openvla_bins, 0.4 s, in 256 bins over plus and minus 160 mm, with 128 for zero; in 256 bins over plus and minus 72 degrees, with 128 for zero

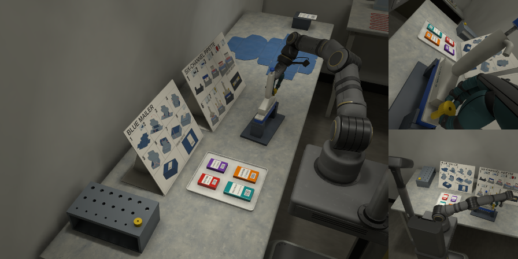R 342 -170 1549, -1 77 63, -79 39 -48, 17, tips 12 25 104, 20 56 105, 5 54 104. Base. Camera 991, 2 -78 -63

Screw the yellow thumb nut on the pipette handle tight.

128 128 128 127 194 181 4 129 134 126 127 125 127 127 124 127 128 128 128
